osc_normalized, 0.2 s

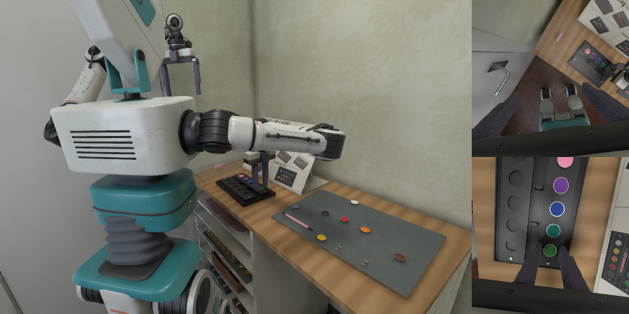R 381 -291 38, 0 0 -100, 69 -72 0, 35. L 439 37 436, 0 0 -100, 0 -100 0, 128. Base. Camera -470 -430 480, 91 26 -33, 25 -97 -7

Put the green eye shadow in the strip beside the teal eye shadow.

[0.000, 0.000, 0.000, 0.000, 0.000, 0.000, 0.43, 0.000, 0.000, 0.000, 0.000, 0.000, 0.000, -1.00, 0.000, 0.000, 0.000]
